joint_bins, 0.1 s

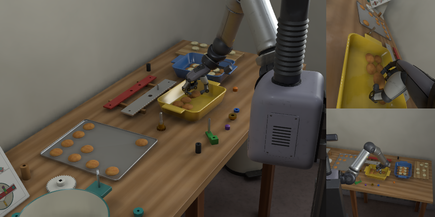R joints 153 31 -47 110 63 -43 -133, 369 -408 40, 0 0 -100, 90 45 0, 19, tips 14 17 91, 14 60 92, 6 37 57, -8 35 50. Torso joints 747. Base. Camera 17 1021 822, 27 -83 -49, -95 -30 -3

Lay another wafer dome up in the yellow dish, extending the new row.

126 133 130 128 129 132 124 52 128 128 128 128 128 128 128 128 128 128 128 128 128 128 128 128
